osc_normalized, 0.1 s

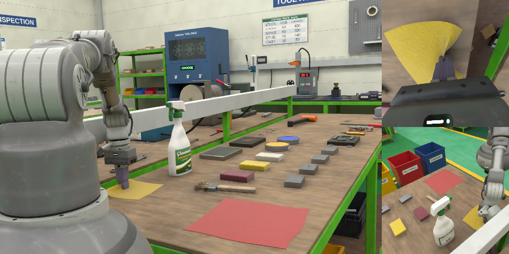R 555 360 863, 1 -3 -100, -13 99 -3, 3. Camera -303 -473 1213, 83 54 -14, 54 -84 -5

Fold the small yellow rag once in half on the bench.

[0.000, -0.001, 0.000, 0.005, -0.002, 0.000, 0.98]
